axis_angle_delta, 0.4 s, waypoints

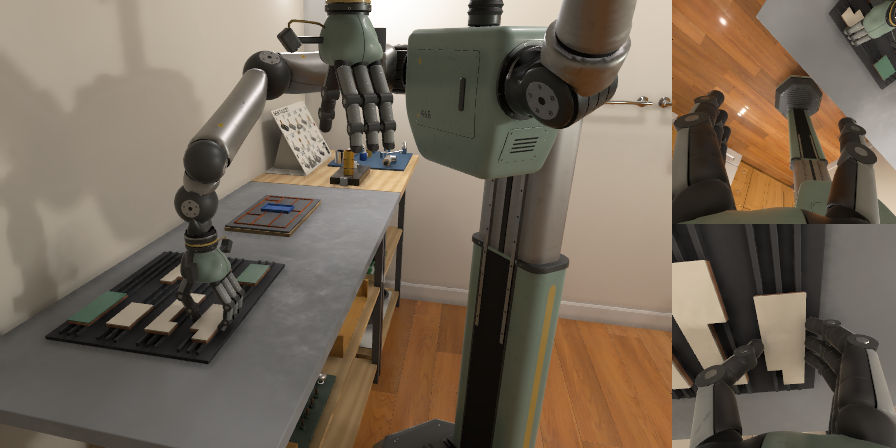R 610 -55 31, -3 1 -100, -79 61 3, 47, tips 0 -33 145, 23 32 147, 0 32 147, -23 32 147. L 443 202 423, 0 0 -100, 0 -100 0, 126, tips 0 76 145, 23 -74 147, 0 -74 147, -23 -74 147. Base. Camera 742 821 537, -39 -85 -35, -91 41 0

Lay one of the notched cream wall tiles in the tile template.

right position: -1.1 -1.6 4.1; gripper: 3.0; thumb: 0.0 1.9 -0.5; index: 0.0 -0.9 -0.2; middle: 0.0 -0.9 -0.2; ring: 0.0 -0.9 -0.2
left position: 0.0 0.1 0.0; rotation: 0.66 -0.73 0.19 0.1
base: 0.0 0.0 0.0
